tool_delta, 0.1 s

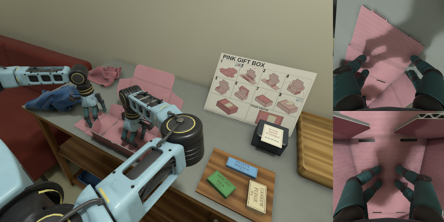R -103 596 539, 0 100 0, -48 1 -88, 29, tips 19 -23 131, 19 23 131, -19 22 131, -19 -23 131. L -293 588 664, 16 99 0, -2 0 100, 92, tips 18 54 131, 19 -54 131, -19 -53 131, -19 54 131. Base. Camera 614, 3 63 78, 100 -5 0

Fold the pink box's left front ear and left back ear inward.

R500501508499500500502t500500499i500502501m500503502r500500501 L496534501505500533501t500501500i500500500m500499500r500500500
